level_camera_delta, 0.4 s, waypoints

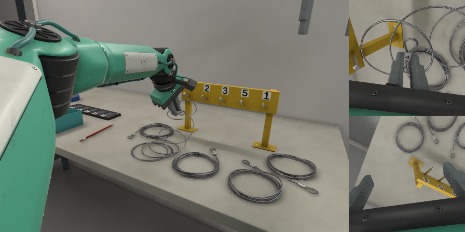R 347 -30 540, 0 100 0, -99 0 -14, 110. L 10 224 720, 26 82 51, -61 55 -57, 10. Camera 333, 1 32 95, 100 -2 0

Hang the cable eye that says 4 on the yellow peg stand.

R500500500500500500500 L509495489490466477490
